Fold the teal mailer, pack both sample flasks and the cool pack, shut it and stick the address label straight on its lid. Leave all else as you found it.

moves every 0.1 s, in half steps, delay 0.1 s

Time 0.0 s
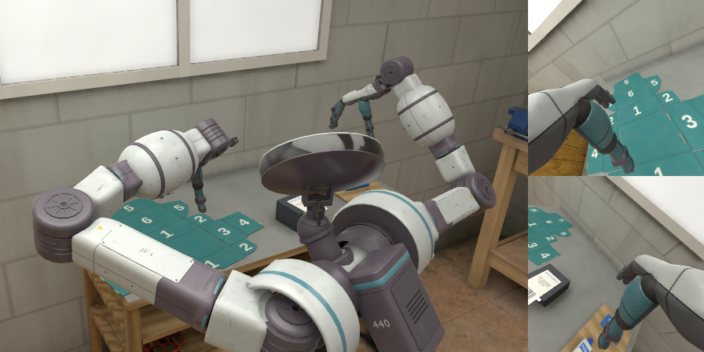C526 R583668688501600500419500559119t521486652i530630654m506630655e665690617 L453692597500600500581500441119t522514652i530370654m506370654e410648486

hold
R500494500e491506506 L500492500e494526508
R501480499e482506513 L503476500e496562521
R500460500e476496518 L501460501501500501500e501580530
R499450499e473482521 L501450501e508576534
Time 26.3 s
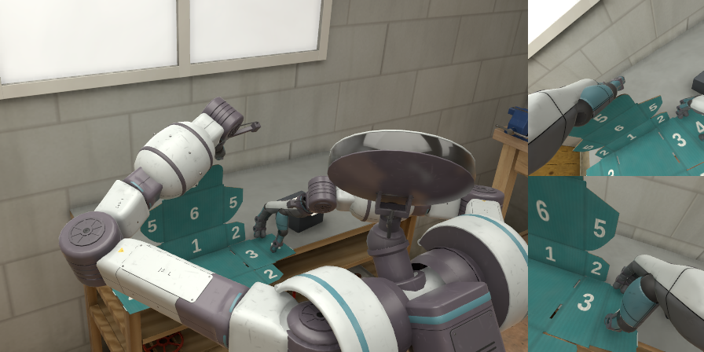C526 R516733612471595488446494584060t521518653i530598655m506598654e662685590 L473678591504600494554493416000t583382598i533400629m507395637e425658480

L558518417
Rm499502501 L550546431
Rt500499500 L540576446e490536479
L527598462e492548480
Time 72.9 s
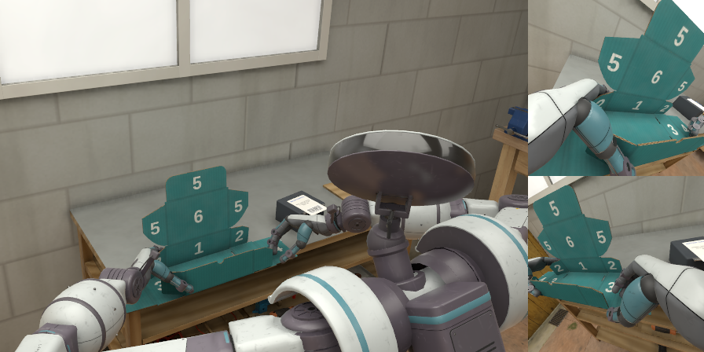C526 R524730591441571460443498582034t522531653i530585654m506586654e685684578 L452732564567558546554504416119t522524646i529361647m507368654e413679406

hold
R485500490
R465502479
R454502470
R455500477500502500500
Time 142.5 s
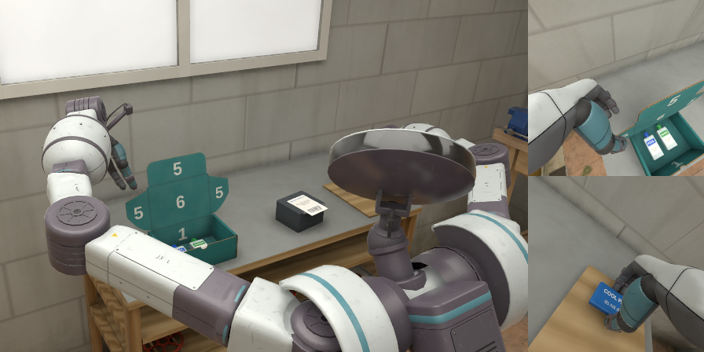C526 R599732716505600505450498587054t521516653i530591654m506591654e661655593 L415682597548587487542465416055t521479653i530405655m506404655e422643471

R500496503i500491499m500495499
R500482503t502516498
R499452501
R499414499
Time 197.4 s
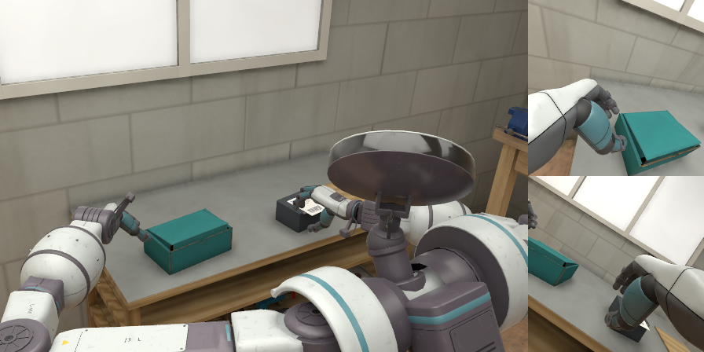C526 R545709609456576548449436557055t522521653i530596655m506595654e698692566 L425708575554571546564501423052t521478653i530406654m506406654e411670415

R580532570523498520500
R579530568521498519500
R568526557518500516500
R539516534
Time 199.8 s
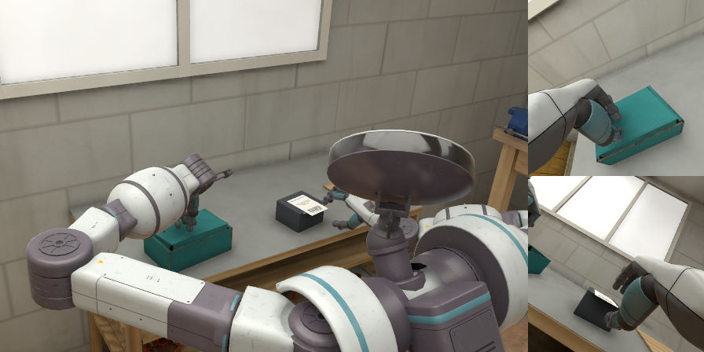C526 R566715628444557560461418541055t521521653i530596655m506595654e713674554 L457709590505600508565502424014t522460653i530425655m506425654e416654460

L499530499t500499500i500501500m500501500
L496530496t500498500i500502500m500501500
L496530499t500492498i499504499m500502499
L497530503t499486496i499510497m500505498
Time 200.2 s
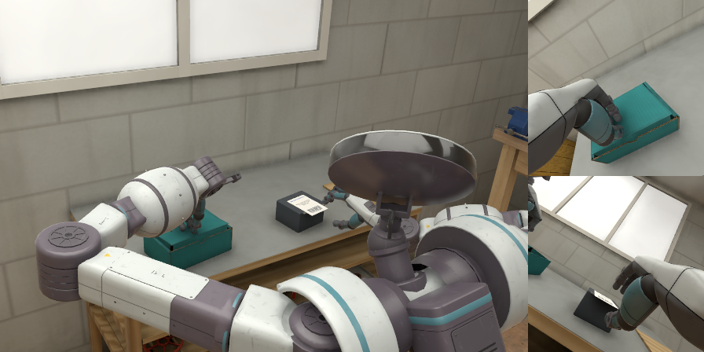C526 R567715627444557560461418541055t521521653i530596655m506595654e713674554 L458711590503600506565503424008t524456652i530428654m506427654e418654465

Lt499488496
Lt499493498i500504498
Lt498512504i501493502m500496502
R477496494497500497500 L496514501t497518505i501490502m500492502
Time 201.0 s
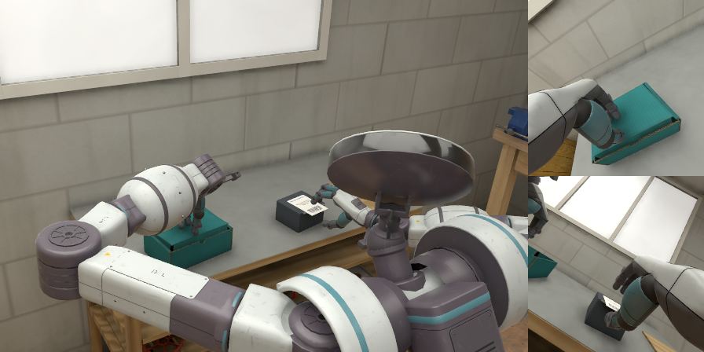C526 R555712622447562557458422546055t521521653i530596655m506595654e709683557 L458710591503600505565502424033t521471654i530418655m506418655e418654465

R401472449490500490500 L472484483509496492500t501507499i500490500m500490500
R398478448490500490500e398578559 L455500474511496486500t501495499i500493500
R397484447489500489500e384574562 L449510471513496482500t501490500
R397488450489502489500e374568560 L448508473513494482500
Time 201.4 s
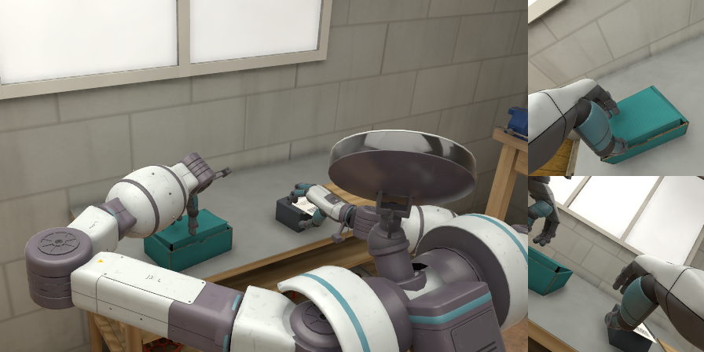C526 R535708611452570552453429552055t521521653i530596655m506595654e692701567 L452707587509599511567502426056t521483653i530407655m506406655e416653458

R400494453489502489500e364564553 L451508473513494482500
R398496454489502491500e357556546 L452504474513494482500
R398502454489502491500e356550539 L451508473511494483500
R397504453490502490500e353540533 L451510473511494483500
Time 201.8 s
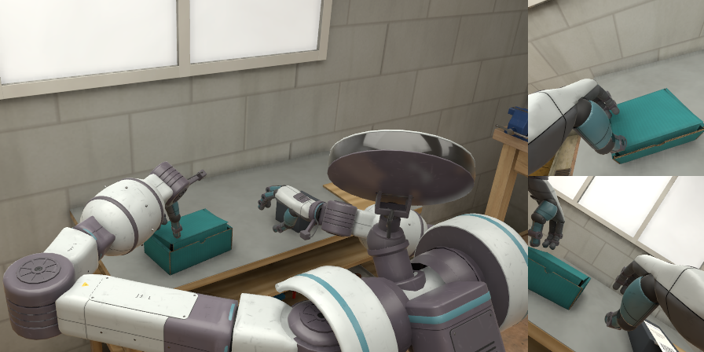C526 R515707602458577547449437558055t521521653i530596655m506595654e664714578 L443708582520596520570500429052t521478653i530406655m506406655e412658444

R397504456489500489500e353532525 L451506473513494482500
R397502456487500490500e354524518 L462512479510496485500
R398504454487502490500e356516510 L482518490
R398504457490502490500e359508505 L499524501
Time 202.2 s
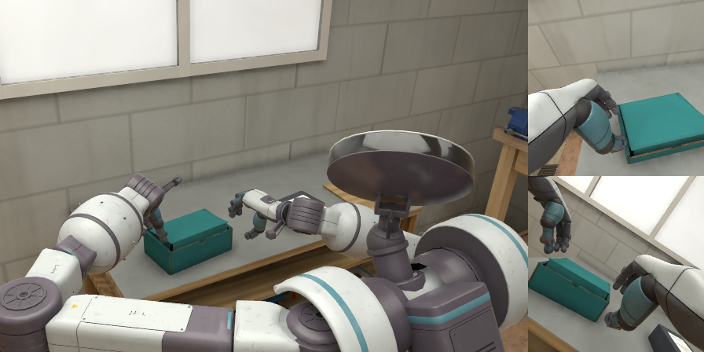C526 R494708592464584541445445563055t521521653i530596655m506595654e635721584 L434710578530592527572497431052t521478653i530406655m506406655e410662432

R396508463490502490500e363504498 L506526506
R397512481490502490500e377498495 L504524504
R398518505489502491500e397494492 L501520501
R424518519492500494500 L500520500
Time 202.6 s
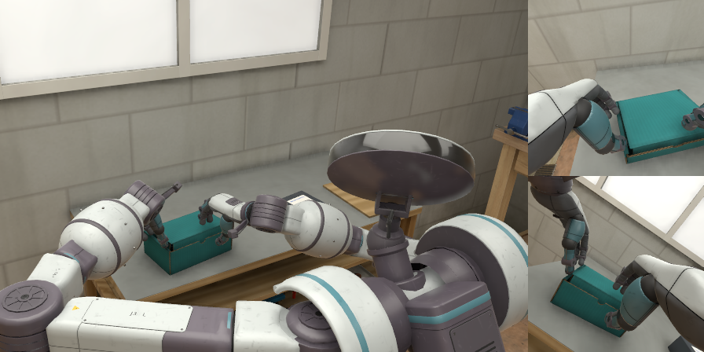C526 R473710586471589535442454568055t521521653i530596655m506595654e607722584 L435715579530591527572497431052t521478653i530406655m506406655e411664432

R462512515 L500520500
L503520500
R503500503500500500500
hold
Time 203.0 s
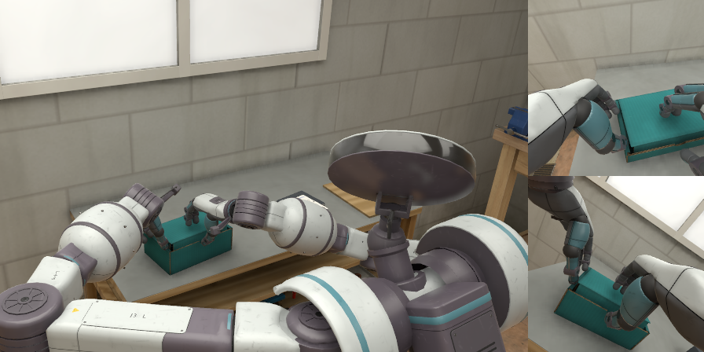C526 R466712588473590533442457569055t521521653i530596655m506595654e598721583 L435716578530591527572497431051t523478653i530406655m506406655e411665432

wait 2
Lt497501500
hold
R499504504 Li500499500
R497504506 Lt497501500
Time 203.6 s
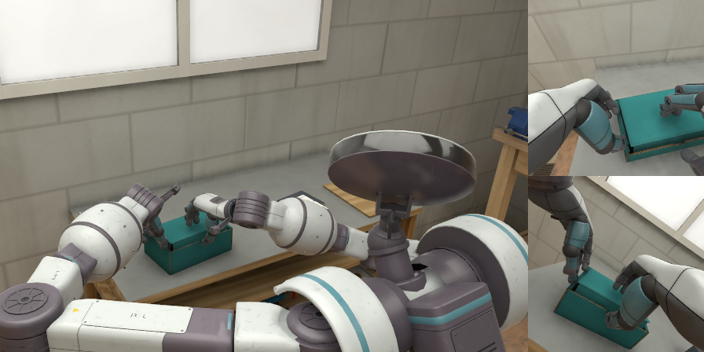C526 R466712588473591533441458569055t521521653i530596655m506595654e598721583 L435716578531591527572496431051t523478653i530407655m506406655e411665432

Lt496501500
hold
hold
R494502508 Lt496501500
R490504515 Li499498500
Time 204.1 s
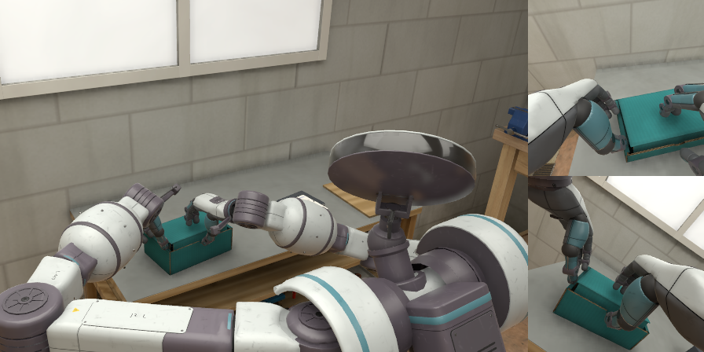C526 R466712589473591533441458569055t521521653i530596655m506595654e598721583 L435716578531591527572496431051t522478653i530407655m506406655e411665432

R487504521499500501500
R487504518
R490494513 Lt496501501i500499500
R494484508497500497500
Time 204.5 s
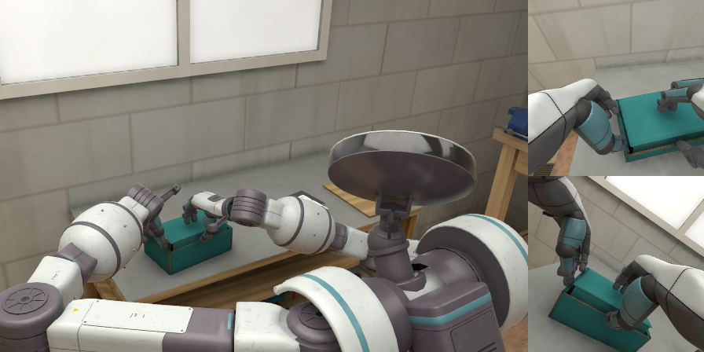C526 R464712592473591532442458569055t521521653i530596655m506595654e597721583 L435716578531591527572496431052t522478653i529406655m506406655e411665432

R494472508494500494500 Lt495502501
R493468510492500494500e479468513 Lt495502500i501501500
R487462513490500493500
R486458517489500491500t500503500
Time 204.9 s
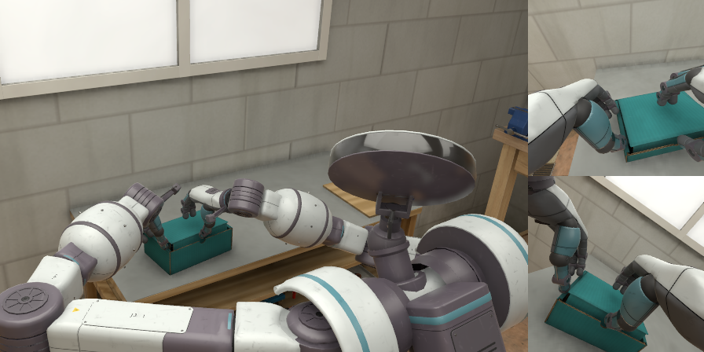C526 R463708593475592529441462571057t521519653i530596655m506595654e594717584 L435716578531591527572496431052t522477654i529405655m506406655e411664432

R483454520490500490500t500501500
R480454523490500490500
R477456525489500491500 Lt496503500
R477458528487498490500
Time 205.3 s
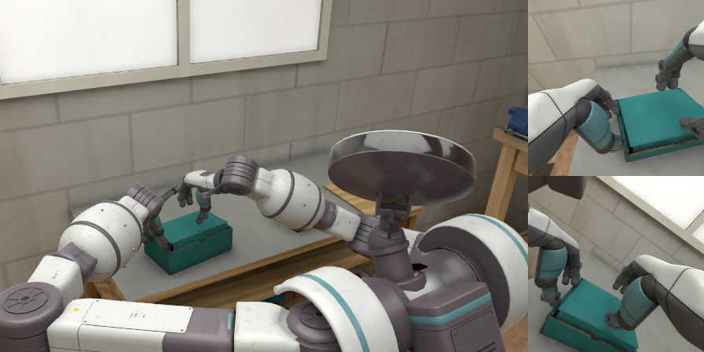C526 R460699596481596522439471573054t521521653i530596655m506595654e586709586 L435716578531591527572496431051t521477653i530406655m506406655e411664432

R474462531487498490500
R474464531489500491500e463452505
R481480521
hold
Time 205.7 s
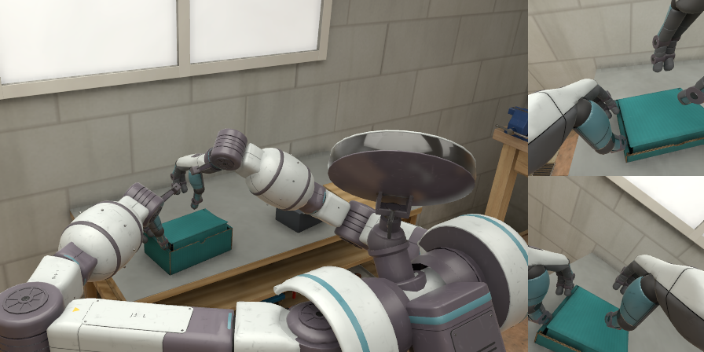C526 R456690602488598514436482575054t521521653i530596655m506595654e578700587 L435716578531591527572496431052t522478653i530406655m506406655e411665432

Lt495503499
R499502501
hold
hold
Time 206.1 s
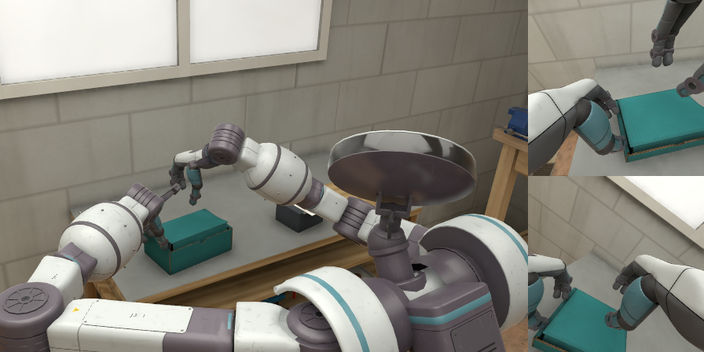C526 R455689603488598513437482575054t521521653i530596655m506595654e577698587 L435716578531591527572496431052t522478653i530406655m506406655e411665432

hold
R497504503 Lt495502501i499500500
hold
hold
hold
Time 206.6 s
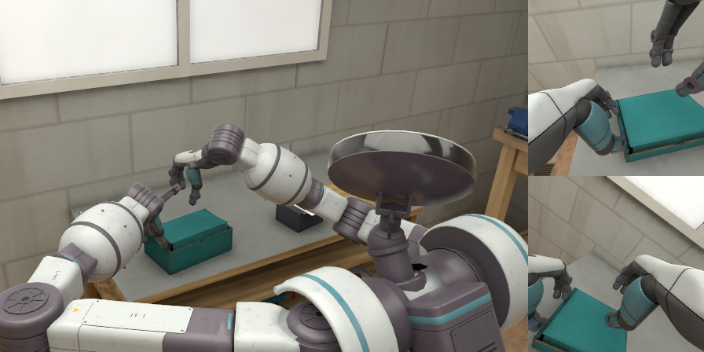C526 R455689603488598513437482575054t521521653i530596655m506595654e577699587 L435716578531591527572496431052t521478653i529406655m506406655e411665432

R517520480506500503500
R537538458511500509500 Li501500500
R548552444514500511500
R547550448514500511500
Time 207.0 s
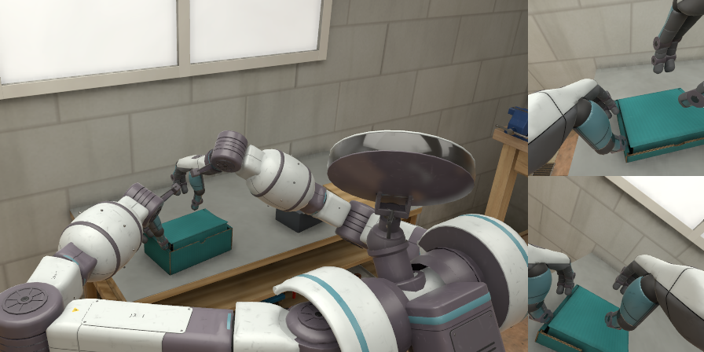C526 R458693599486597517437478574054t521521653i530596655m506595654e581703587 L435716578531591527572496431052t522478653i529406655m506406655e411665432

R538560456514500511500e559554492
R527568468513500510500e558552490 L500520500t495503500
R509574492513500510500e548548486
R491570511511500511500e535542485
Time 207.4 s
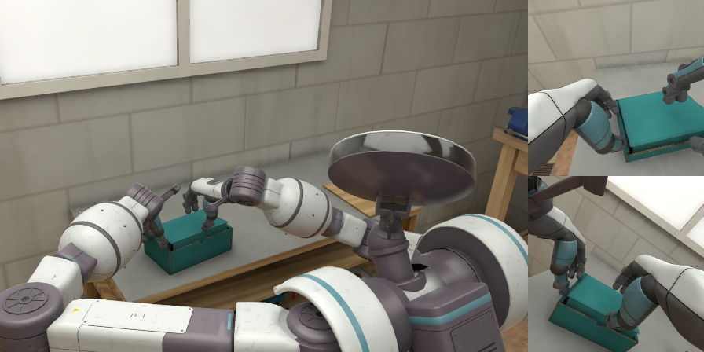C526 R466704590477594527440465571054t521521653i530596655m506595654e593715585 L435716578531591527572496431051t521478653i530406655m506406655e411665432

R484548518507500507500
R486520517
R489502514
R490502513
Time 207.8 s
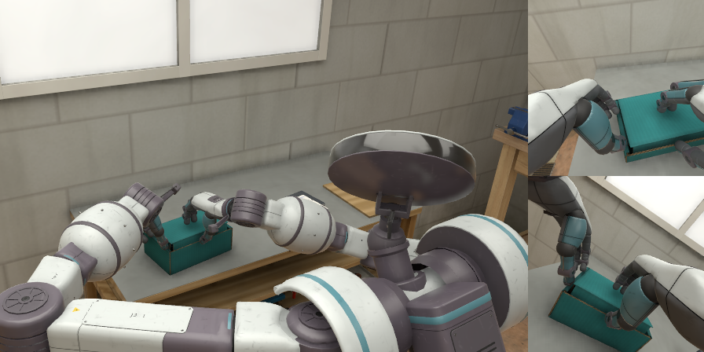C526 R464713592472591532442458569055t521521653i530596655m506595654e597720583 L435716578531591527572496431052t521478653i530406655m506406655e411665432

R493502510
hold
R496504504t500504500
Rt500505500
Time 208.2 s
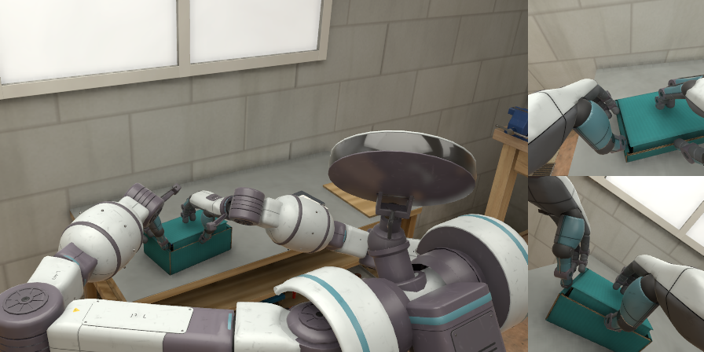C526 R463713593473591532441458569058t521517653i530596655m506595654e597720583 L435716578531591527573496431051t521478653i530406654m506406655e411665432

Rt500506500 Li499500500
R497502503t501507499 Lt495504500
R497498503t501507499
R497492503499498499500t501507499
R497488503
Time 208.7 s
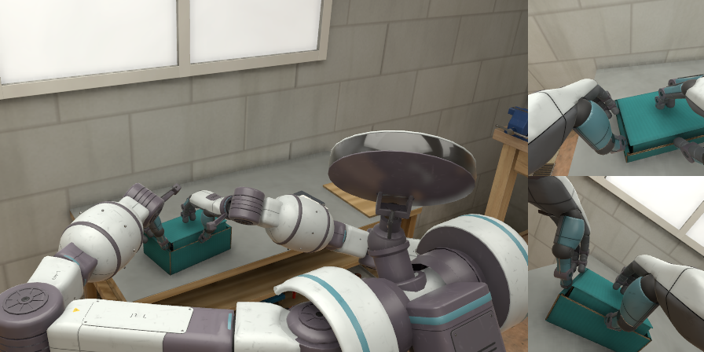C526 R463712593473591532441458569056t521519653i530596655m506595654e597720583 L435716578531591527572496431052t521478653i529406654m506406655e411665432

R496486504497500497500t501506500
R496484504497500497500
R494480506497500497500
R493480507497500497500 Li501499501
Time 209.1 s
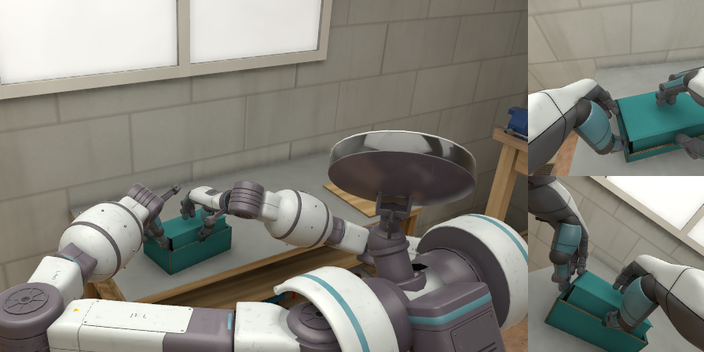C526 R463709593474592530440460570054t522522653i530596655m506595654e595718584 L435716578531591527572496431052t521478653i529407654m506406655e411665432

R493484507496500499500t500503500
hold
hold
Rt501503500 Li500498500
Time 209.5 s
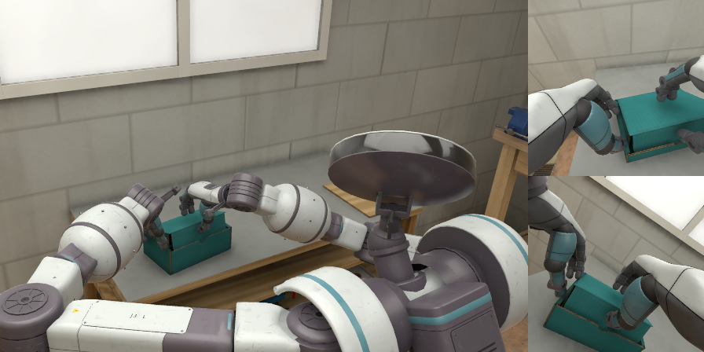C526 R462706594475593528440462570054t521521653i530596655m506595654e593716585 L435716578530591528573497431053t520479653i530407655m506406655e411665432

Lt496502501
R497500503t501502500
R494488508496500496500 Lt497501501i499498500
R489476514492500491500e476468510 Lt497501500i499500500
R483464520489500489500e467458513
R480462523487500490500t501502499e465460510 Lt498501500
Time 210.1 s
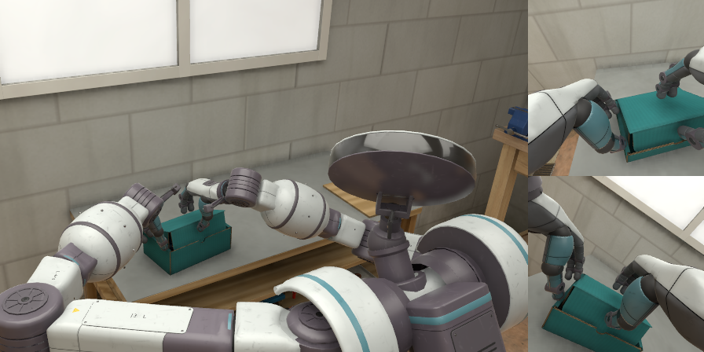C526 R461704595477594526439466571054t522521653i530596655m506595654e591713585 L435716578531591527572496431053t520479654i530405655m506406655e411665432

R477458525487500490500e460456508 Lt498501500
R474456531489500491500 Lt498501499i500501499
R469456534489500491500t501505500
R470464535490500490500 Lt499501499
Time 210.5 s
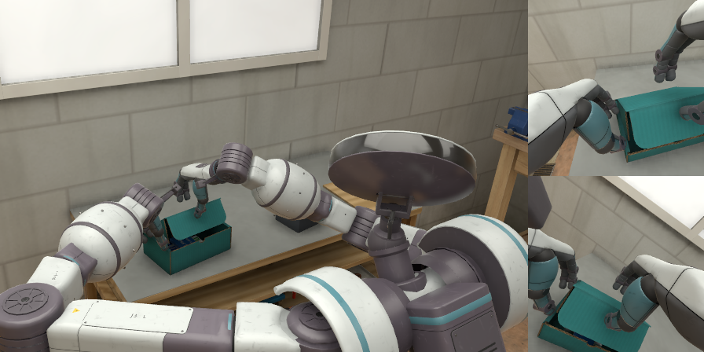C526 R458695599484597518437476574056t522519653i530596655m506595654e583704587 L435716578531591527572496431053t520479654i530405655m506406655e411665432

R477478525
R489494514499500499500t500505500 Lt499500500
Rt500505500 Lt501494500i500502500m500502499
Lt501489499i500506500m500504499
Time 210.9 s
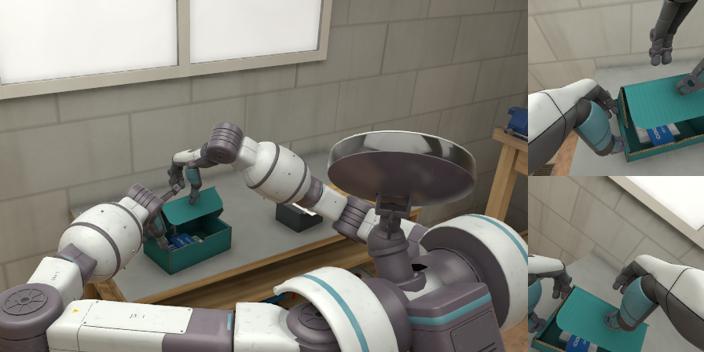C526 R454689603489599513436483575056t522519653i530596655m506595654e577697587 L435716578530591527572497431054t521479653i530405654m506406655e411665432

Lt501485499i500508500m500505499
R501500493t500501500i500503500m500504500 Lt501488499m500503500
R509488475503500503500t500496500i500506500m500507500 Lt500495500i499506500m500500499
R514476460506500506500t500493500i500507500m500507500 Lt500501500i499503499m500498500
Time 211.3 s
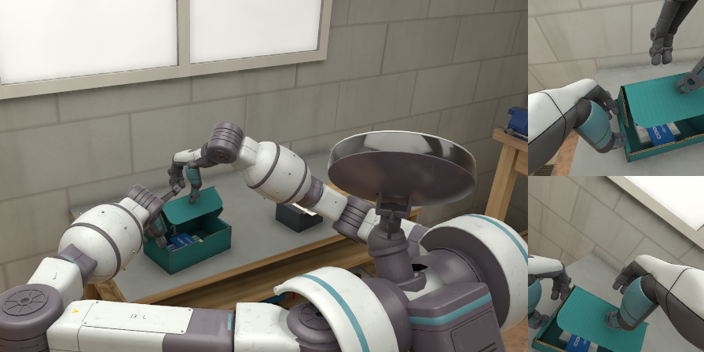C526 R455689603489598513436483575055t521521653i530596655m506596654e577698587 L435716578530591528573498431040t522470652i530408654m506410654e411665432

R519470456506500506500t501492500 Lt499502501i500501500
R529476449511498509500t500494500e521504507 Lt499504501i500499500m500498501
R548494435517500514500t500497500e547524507 Lt499505501m500498501
R566512424524500521500e564544505 Li500498500
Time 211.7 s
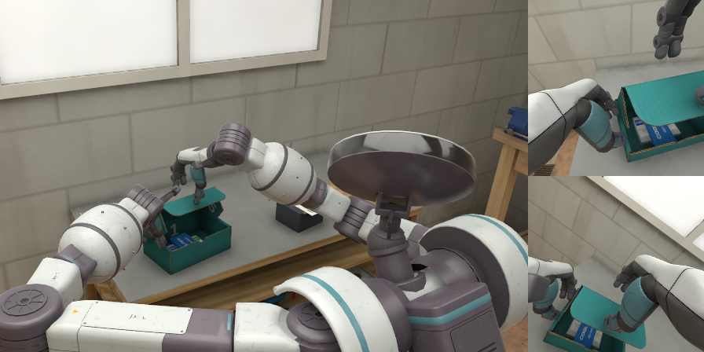C526 R458683594484597518437476573069t522514653i530603655m506603654e579698588 L435716578530591528572497431040t523470652i530410654m506409654e411665432

R571516421525500523500e568550500 Lt499506500
R570524423527500521500e565552498 Lt499506501i500497501
R565532427527500521500e562552492 Lt499507501
R553556439527500521500e568562486 Lm500499500
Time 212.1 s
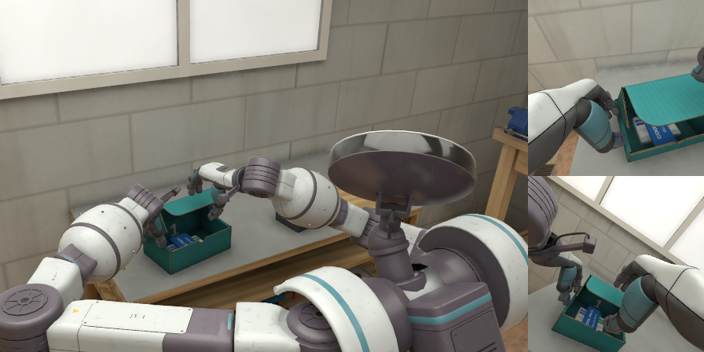C526 R471685579469588535442453567070t521513653i530603655m506603654e592707588 L435716578530591528573497431041t522470652i530410654m506407654e411665432

R534582463525502523500e574568478
R517580483520502517500
R506548494511500509500
R500514500
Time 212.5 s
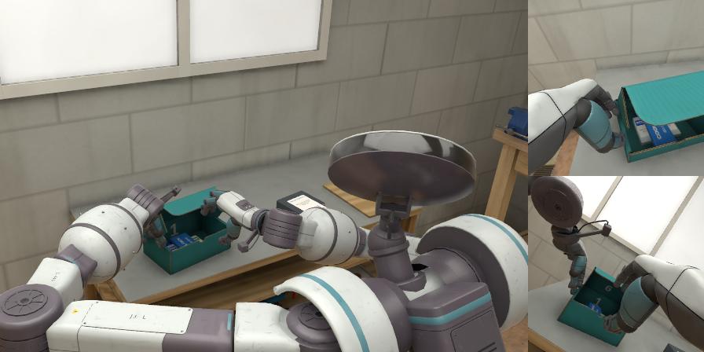C526 R479697570457575550451434557070t521513653i530603655m506603654e605720585 L435716578530591528573498431042t523471652i530410654m506406654e411665432

R497504503 Li500496500
hold
hold
hold
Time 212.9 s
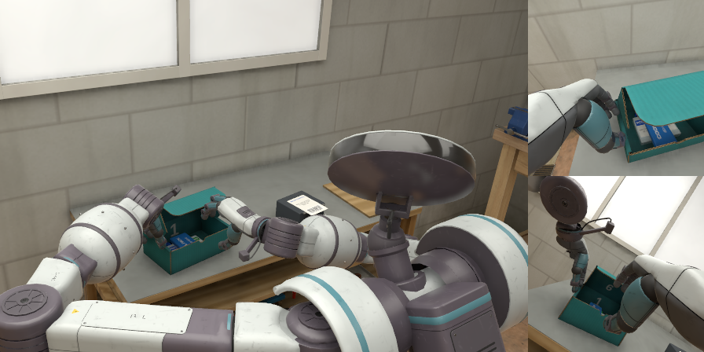C526 R479699570456574551452433556070t521513653i530603655m506603654e607721584 L435716578530591528573497431043t523471652i530410654m506406654e411665432

R493544513501500501500
R486586525503498503500e543534483
R476610538504498504500e545538480
R466596548503498503500e528524486
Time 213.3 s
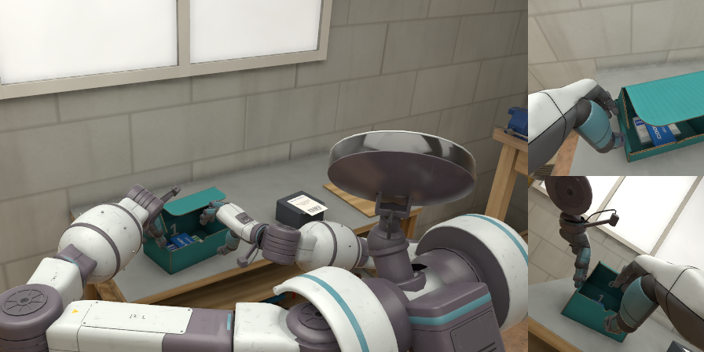C526 R478707572455573551452432555070t521513653i530603655m506603654e610725582 L435716578530591528572497431043t523471652i530409654m506406654e411665432

R454566553486498489500e492500500
R452536553470498476500e459470515
R459516544465498470500
R472520531468500470500
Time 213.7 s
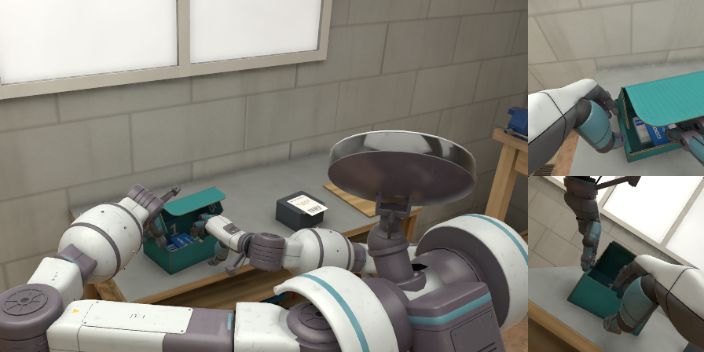C526 R470721581460580545447440559070t521513653i530603655m506603654e610725582 L435716578530591528573497431043t523471652i530409654m506406654e411665432

R479522524468500473500
R481524521470500476500e462474510
R487520515479498481500e473480507
R494516508489498489500e486490503
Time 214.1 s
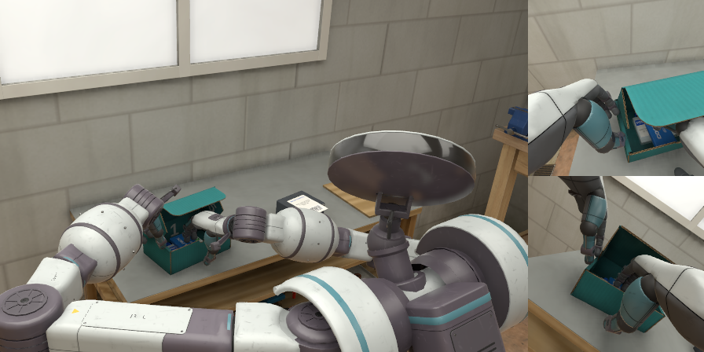C526 R466726586477594526438465570070t521513653i530603655m506603654e601719584 L435716578530591528572497431043t523471652i530409654m506406654e411665432

R497514506494500494500e493500499
R496514504494500497500e496500499
R493510507
R490510513
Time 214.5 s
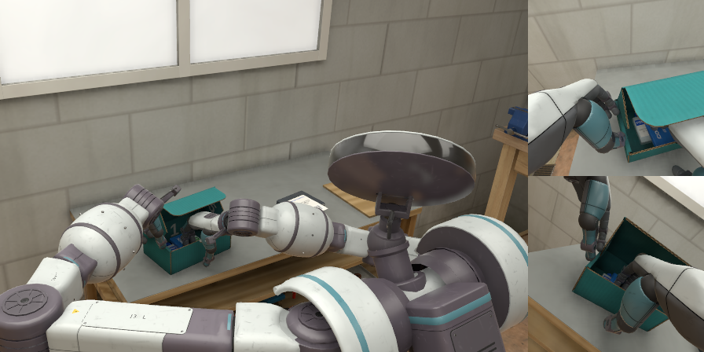C526 R465728587482596520436473572070t521513653i530603655m506603654e599718585 L435716578530591528573497431043t523471652i530409654m506406654e411665432

R487510515499500499500m500501501
R486510517
R486510517m500503502
R487510515
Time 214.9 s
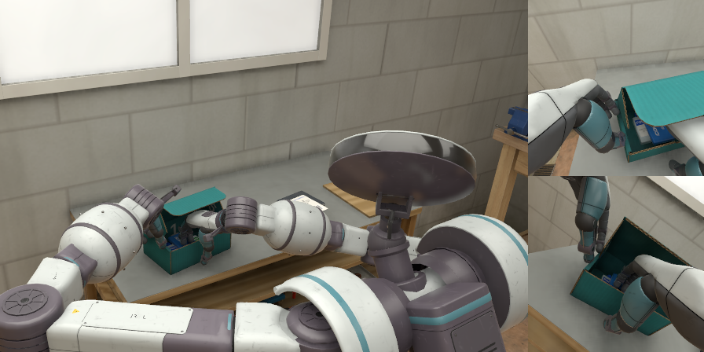C526 R463728589482596520435474572069t521513653i530603655m506601653e597718585 L435716578530591528573497431043t523471652i530409654m506406654e411665432

R491510511
hold
Rm499503501
hold
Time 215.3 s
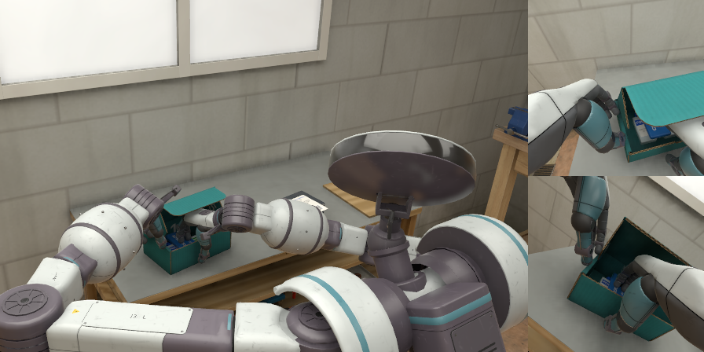C526 R461728590482596520435473572070t521513653i530603655m506603654e596717585 L435716578530591528573497431043t523471652i530409654m506406654e411665432

hold
R503496503500500500500t500504500i500497500m500497501
R507482499503500503500t500505500i500496500m500495500
R518472485513500513500t500505500i500496500
R531470469525500523500t500504500i500495500m500494499e545516500
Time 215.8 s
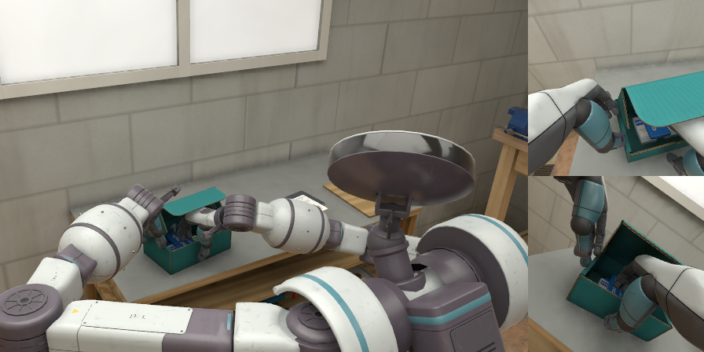C526 R462726590481596521436471571064t521516653i530600655m505600655e597717585 L435716578530591528572497431043t523471652i530409654m506406654e411665432

R540474458532500530500t500499500i500499500m500499500e558528493
R541476456535500533500t500508499i499494499m501497499e558534488
R544482451534500531500t499500500i500498500m500499500e557538483
R548482447531502526500t500502500i500497500e551534483
